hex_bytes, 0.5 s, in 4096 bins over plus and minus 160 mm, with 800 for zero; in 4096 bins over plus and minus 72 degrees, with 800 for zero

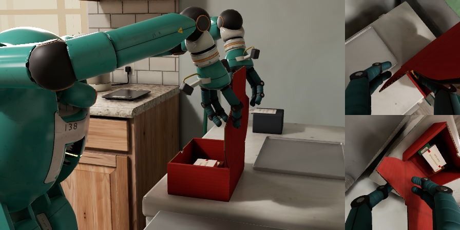R 127 230 937, 35 92 15, -50 5 87, 37, tips 0 -28 145, 12 27 146, -12 27 146. L 207 231 1162, 18 93 -33, -86 -2 -51, 46, tips 0 32 145, 12 -31 146, -12 -31 146. Base. Camera 435, 0 23 97, 100 1 0

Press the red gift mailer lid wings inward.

7FD8578158027F8A4EB408008008008008008008008008007FC83A8158018125EAA1E800800800800800800800800800800800800
